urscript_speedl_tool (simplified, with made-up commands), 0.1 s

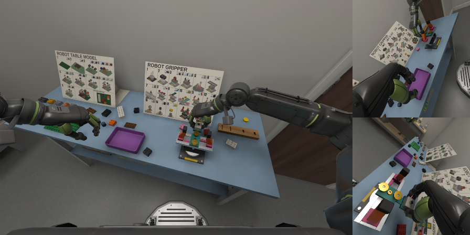R 101 456 350, 1 100 1, -95 0 30, 26, tips 15 26 124, 24 67 125, 6 67 125, -10 43 56, -22 42 51. L -299 363 240, 0 100 0, -77 0 -64, 21, tips 15 -29 124, 24 -65 125, 6 -65 125, -10 -41 66, -21 -39 60. Base. Head 0 49. Camera 1401, 0 75 66, 100 0 0

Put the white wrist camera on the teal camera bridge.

right: speedl(in_tool([0.000, 0.000, 0.000, 0.00, 0.00, 0.00]), a=5)
right: rq_move(172)
right: set_thumb([-0.001, -0.023, 0.000])
right: set_index([0.002, 0.023, 0.000])
right: set_middle([0.001, 0.022, 0.000])
right: set_ring([0.000, 0.000, 0.000])
right: set_little([0.000, 0.000, 0.000])
left: speedl(in_tool([0.000, 0.000, 0.000, 0.00, 0.00, 0.00]), a=5)
left: rq_move(200)
left: set_thumb([0.000, 0.000, 0.000])
left: set_index([0.000, 0.000, 0.000])
left: set_middle([0.000, 0.000, 0.000])
left: set_ring([0.000, 0.000, 0.000])
left: set_little([0.000, 0.000, 0.000])
set_base([0.000, 0.000, 0.00])
set_head([0.00, 0.00])
